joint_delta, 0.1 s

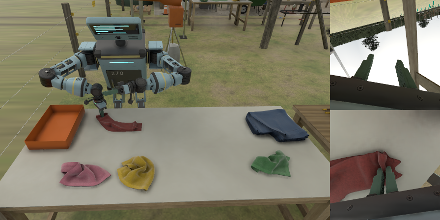R joints 111 42 -110 131 -109 75 -34, 347 -159 16, 1 0 -100, -81 -58 -1, 6. L joints 111 35 -86 104 -158 3 -142, 571 -50 329, 40 -92 1, 82 36 45, 50. Torso joints 411. Base. Camera 1580 203 931, -81 6 -58, 7 100 1

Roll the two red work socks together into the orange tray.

R496499497496495497498501 L504501498494488470487500 B500500500
